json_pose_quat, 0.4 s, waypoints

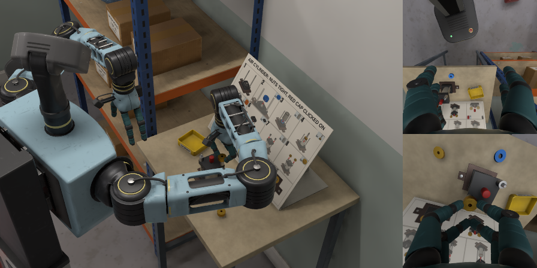R 485 -140 129, 8 0 -100, -5 100 0, 19, tips 19 -17 130, 19 18 131, -19 5 127, -19 -6 127. L 290 68 231, 0 0 -100, 27 96 0, 112, tips 19 66 131, 19 -66 131, -19 -66 131, -19 66 131. Base. Camera -340 -859 1255, 51 51 -69, 71 -70 1
{"right": {"position": [0.485, -0.140, 0.129], "rotation": [0.041, -0.027, 0.999, 0.000], "gripper": 0.019, "thumb": [0.019, -0.017, 0.130], "index": [0.019, 0.018, 0.131], "middle": [-0.019, 0.005, 0.127], "ring": [-0.019, -0.006, 0.127]}, "left": {"position": [0.290, 0.068, 0.231], "rotation": [0.000, 0.136, 0.991, 0.000], "gripper": 0.112, "thumb": [0.019, 0.066, 0.131], "index": [0.019, -0.066, 0.131], "middle": [-0.019, -0.066, 0.131], "ring": [-0.019, 0.066, 0.131]}, "base": [0.000, 0.000, 0.000]}

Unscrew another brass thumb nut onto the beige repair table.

{"right": {"position": [0.475, -0.125, 0.129], "rotation": [0.033, -0.547, 0.836, 0.023], "gripper": 0.004, "thumb": [0.018, -0.001, 0.124], "index": [0.019, -0.005, 0.121], "middle": [-0.019, -0.006, 0.121], "ring": [-0.019, 0.006, 0.120]}, "left": {"position": [0.290, 0.067, 0.231], "rotation": [-0.002, 0.132, 0.991, 0.002]}}
